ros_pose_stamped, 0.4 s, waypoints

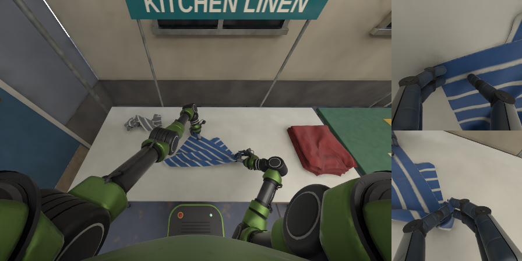R 462 -299 851, 75 11 -66, 33 -91 23, 0, tips 0 -17 142, 12 -5 144, -12 -4 143. L 629 1 797, 2 2 -100, -84 -55 -3, 39, tips 0 28 145, 12 -28 146, -12 -28 146. Base. Head 0 55. Camera 104 -1 1621, 57 0 -82, 0 -100 0
right_pose: {position: {x: 0.4623, y: -0.2986, z: 0.8513}, orientation: {x: 0.887, y: 0.204, z: 0.413, w: 0.035}}
right_gripper: {position: 0.0000}
right_thumb: {thumb_x: 0.0000, thumb_y: -0.0167, thumb_z: 0.1418}
right_index: {index_x: 0.0115, index_y: -0.0045, index_z: 0.1436}
right_middle: {middle_x: -0.0115, middle_y: -0.0037, middle_z: 0.1434}
left_pose: {position: {x: 0.6288, y: 0.0015, z: 0.7972}, orientation: {x: -0.880, y: 0.475, z: -0.006, w: 0.015}}
left_gripper: {position: 0.0391}
left_thumb: {thumb_x: 0.0000, thumb_y: 0.0283, thumb_z: 0.1450}
left_index: {index_x: 0.0115, index_y: -0.0279, index_z: 0.1464}
left_middle: {middle_x: -0.0115, middle_y: -0.0279, middle_z: 0.1464}
base: {forward: 0.0000, left: 0.0000, turn_left: 0.000}
head: {pan: 0.000, tilt: 0.960}

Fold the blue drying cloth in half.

right_pose: {position: {x: 0.4627, y: -0.2988, z: 0.8512}, orientation: {x: 0.886, y: 0.205, z: 0.413, w: 0.035}}
right_thumb: {thumb_x: 0.0000, thumb_y: 0.0061, thumb_z: 0.1301}
right_index: {index_x: 0.0115, index_y: -0.0233, index_z: 0.1315}
right_middle: {middle_x: -0.0115, middle_y: -0.0219, middle_z: 0.1320}
left_pose: {position: {x: 0.6287, y: 0.0017, z: 0.7939}, orientation: {x: -0.880, y: 0.474, z: -0.007, w: 0.018}}
left_gripper: {position: 0.0188}
left_thumb: {thumb_x: 0.0000, thumb_y: 0.0232, thumb_z: 0.1453}
left_index: {index_x: 0.0115, index_y: -0.0223, index_z: 0.1464}
left_middle: {middle_x: -0.0115, middle_y: -0.0229, middle_z: 0.1464}
base: {forward: 0.0001, left: -0.0001, turn_left: 0.000}
head: {pan: -0.001, tilt: 0.957}
